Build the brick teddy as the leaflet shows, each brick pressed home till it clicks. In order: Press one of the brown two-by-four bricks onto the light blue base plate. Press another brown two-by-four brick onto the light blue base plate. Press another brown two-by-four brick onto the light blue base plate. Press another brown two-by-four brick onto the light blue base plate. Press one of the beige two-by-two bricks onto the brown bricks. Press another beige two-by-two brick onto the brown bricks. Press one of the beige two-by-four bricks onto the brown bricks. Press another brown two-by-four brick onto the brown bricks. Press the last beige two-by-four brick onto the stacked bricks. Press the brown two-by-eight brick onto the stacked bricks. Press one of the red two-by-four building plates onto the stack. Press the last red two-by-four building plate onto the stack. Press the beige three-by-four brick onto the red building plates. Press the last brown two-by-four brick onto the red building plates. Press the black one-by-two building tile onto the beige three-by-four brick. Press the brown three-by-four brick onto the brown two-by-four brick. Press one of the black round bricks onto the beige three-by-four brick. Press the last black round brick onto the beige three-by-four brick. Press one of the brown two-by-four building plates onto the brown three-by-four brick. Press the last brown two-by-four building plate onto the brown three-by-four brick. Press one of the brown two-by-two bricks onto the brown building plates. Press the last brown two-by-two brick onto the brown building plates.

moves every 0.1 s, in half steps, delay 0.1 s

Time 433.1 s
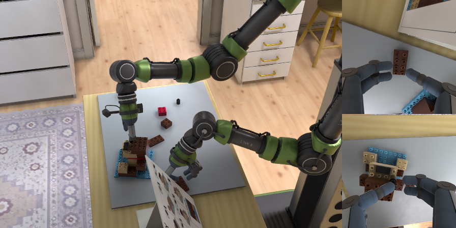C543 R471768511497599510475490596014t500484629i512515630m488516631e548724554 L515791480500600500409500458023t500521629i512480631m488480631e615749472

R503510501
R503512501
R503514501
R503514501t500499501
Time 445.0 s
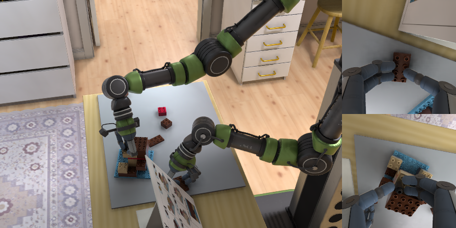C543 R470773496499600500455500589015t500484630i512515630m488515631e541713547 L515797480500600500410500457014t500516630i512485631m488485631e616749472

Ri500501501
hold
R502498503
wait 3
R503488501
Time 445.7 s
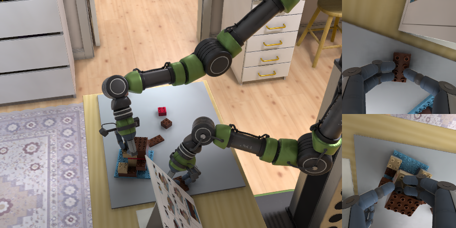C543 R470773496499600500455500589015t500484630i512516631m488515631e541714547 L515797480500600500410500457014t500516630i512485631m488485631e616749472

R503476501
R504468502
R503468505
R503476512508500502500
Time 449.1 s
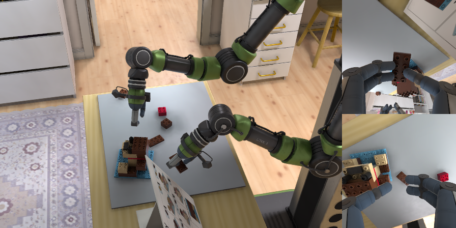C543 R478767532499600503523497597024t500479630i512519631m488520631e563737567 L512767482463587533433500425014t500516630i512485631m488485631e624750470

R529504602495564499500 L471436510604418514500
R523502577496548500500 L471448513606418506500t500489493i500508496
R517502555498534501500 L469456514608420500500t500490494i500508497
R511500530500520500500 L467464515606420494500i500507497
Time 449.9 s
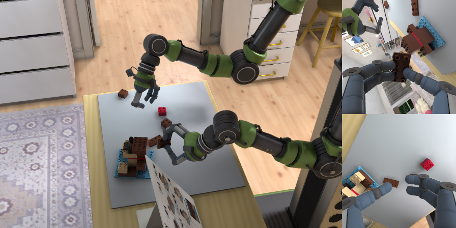C543 R482768548500600500556500583024t500479630i512519631m488520631e573743573 L499752488417531546508589456014t500516629i512485631m488485631e625751469

L462482523601418467500t500487492i500510495m500511494
L462486523600418461500
L461488524599418454500
L461492524594420448500
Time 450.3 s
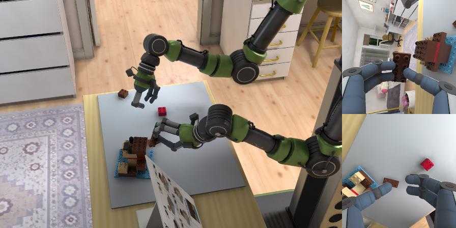C543 R482768548500600500556500583024t500479630i512519631m488520631e573743573 L492749491407530520534592521014t500516629i512485631m488485631e618750470

L460494522591420442500
L460498522584420435500
L459500520579420426500
L459506520572422419500
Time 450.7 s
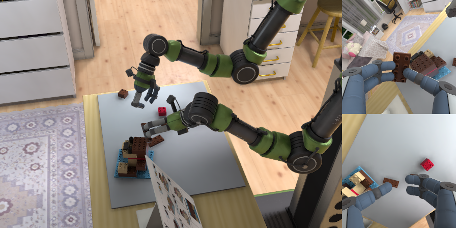C543 R482768548500600500556500583024t500479630i512519631m488520631e573743573 L485749494418557500537553577014t500516629i512485631m488485631e602746473

L458512519566424411500
L459524518553428402500
L463534513542436400500
L473552509525454410500
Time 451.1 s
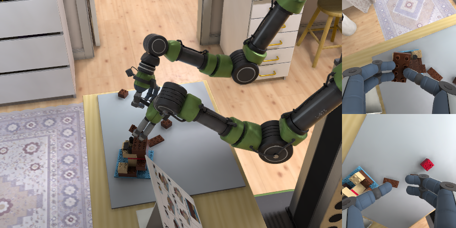C543 R482768548500600500556500583024t500479630i512519631m488520631e573743573 L479754497460592498515508599014t500516629i512485631m488485631e578734474

L484564505512472427500
L497562502503486447500
L503550501501494462500
L504530500
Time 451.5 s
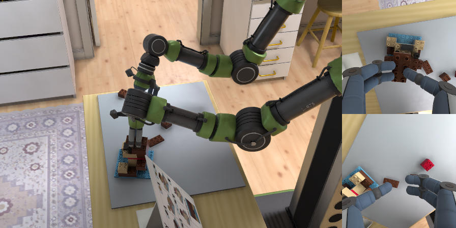C543 R482768548500600500556500583024t500479630i512519631m488520631e573743573 L477764498495600500503500600014t500516629i512485631m488485631e564723474

L503514498501500490500t500488493i500509496m500510494
Lt500490494i500507497m500509495
L502500499
hold
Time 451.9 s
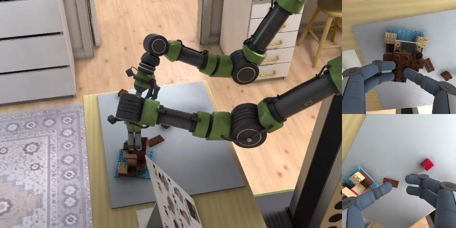C543 R482768548500600500556500583024t500479630i512519631m488520631e573743573 L477766498500600500503500600014t500516629i512485631m488485631e563721474

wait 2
L503500498499500503500
L502504496
L502508496499500503500
L502508496499500503500
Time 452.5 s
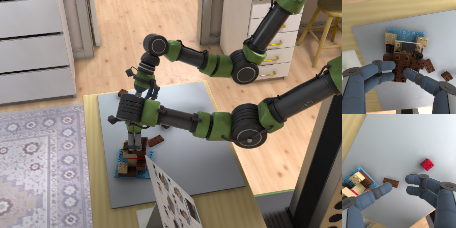C543 R482768548500600500556500583024t500479630i512519631m488520631e573743573 L477767498499600500503500600014t500516629i512485631m488485631e563722474

L503508498
L502508499
L503512501
L503516501
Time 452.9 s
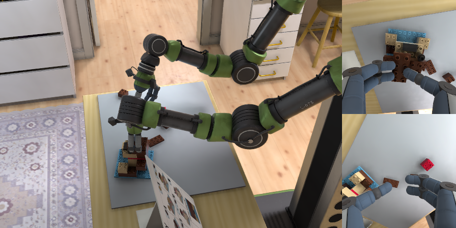C543 R482768548500600500556500583024t500479630i512519631m488520631e573743573 L477769498498600500503500600014t500516629i512485631m488485631e564722474

L503520501496500500500
L503526501493500500500t500489494i500508496m500510495
L503534501488500500500t500488493i500509496
L503536501486500499500t500487492i500510496m500511494
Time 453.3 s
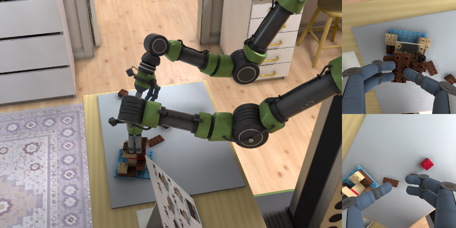C543 R483768548500600500556500583024t500479630i512519631m488520631e573743573 L477770498497600497503503600015t500516628i512485630m488484630e563722475

L503534501481500500500t500487493i500511495m500511495
L503532501478500499500t500488495
L503530498492500498500
L504530495512500497500
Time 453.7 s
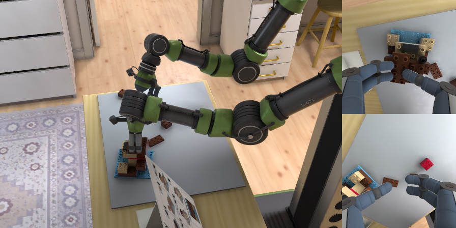C543 R483768548500600500556500583024t500479630i512519631m488520631e572743573 L477770498496599488503512599015t500514626i512483631m488482631e563721477

L503530493528500497500
L502528492533502496500
L503520493
L504512495508500498500
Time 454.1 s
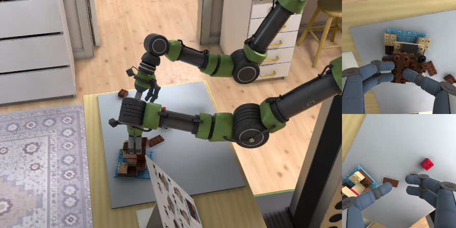C543 R483768548500600500556500583024t500479630i512519631m488520631e572743573 L477770498497600503504497600015t500516628i512484630m488484629e563722473

L503506498496500498500
L503500501490500499500
L503500501
hold
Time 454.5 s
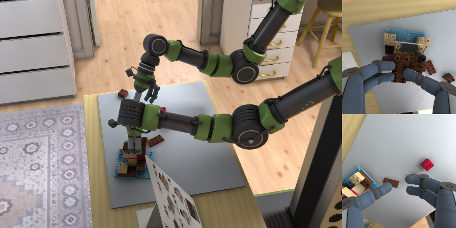C543 R482768548500600500556500583024t500479630i512519631m488520631e572743573 L477770498498600501504499600015t500516628i512484631m488484631e563722474

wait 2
L504500500t500490495i500509496m500509496
R503500498500498500500 Lt500497499i500503499m500503499
R507508489500482500500 L504498500t500501500i500499500m500499500
R513518478500460500500 L504496500t500502500i500498500m500498500
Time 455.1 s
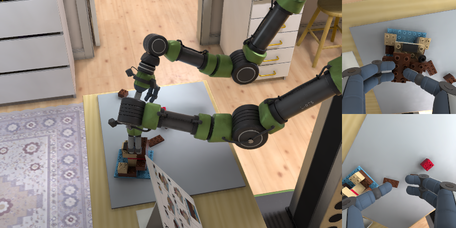C543 R482768548500600500555500583024t500479630i512519631m488520631e573743573 L477770498498600500504500600015t500516629i512485631m488484631e564723474

R519534463500426500500 L504482500t500504500i500496500m500496500
R526546449500398500500 L508466498500496500500
R530558437498378501500 L527448486500484500500i500497500m500497500
R532564434498370501500 L554440474500468500500
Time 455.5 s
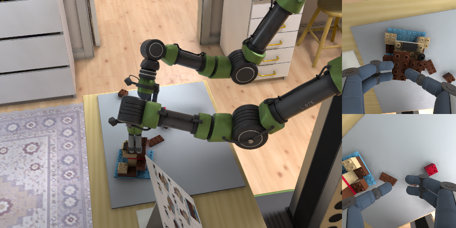C543 R485774542500600501515499599024t500479630i512519631m488520631e570742571 L478767498498600500503500600022t500520629i512481631m488481631e565723474

R530566437498378501500 L581444460500452500500t500501501
R528564446497396499500 L602452452501440497500
R520556464497432499500 L610460450501434497500
R512546481499464498500 L610468450501434497500
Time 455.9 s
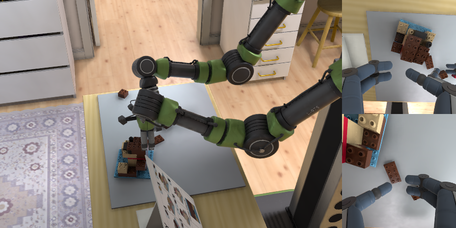C543 R490786532500600500451500587024t500479630i512519631m488520631e565739567 L490758491499600500475500597024t500521630i512480631m488480631e579735471

R504530495 L598476457501440497500
L583482464501450497500
L563488473499462498500
L544490480499474498500
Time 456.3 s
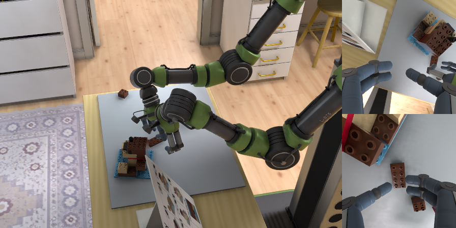C543 R491790531501600500442500582024t500479630i512519631m488520631e564738566 L506754484499600500445500584024t500521630i512480631m488480631e592742469

L526494489499484498500
hold
hold
hold
